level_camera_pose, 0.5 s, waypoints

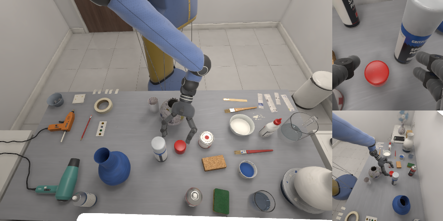R 15 742 319, -25 69 -67, -93 0 36, 94, tips 0 -59 176, 15 58 178, -15 58 178. Camera 874, -4 85 53, 100 5 0
R504686330475569433407500536094t500500500i500500500m500500500

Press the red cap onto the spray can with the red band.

R512695332473574439409500541095
